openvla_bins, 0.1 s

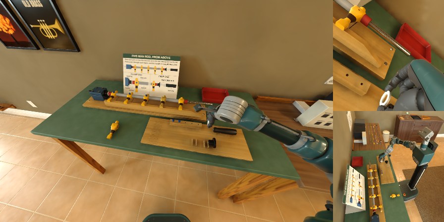R 217 60 569, 1 71 71, 20 -69 69, 13, tips 15 28 124, 15 67 125, 6 45 63, -10 43 56, -22 41 51. Base. Head 0 44. Camera 529, -1 -71 -70

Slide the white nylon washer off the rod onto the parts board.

114 138 119 128 128 128 0 128 128 128 128 128 128 128 128 128 128 128 128 128 128 128 128 128 128 128 128
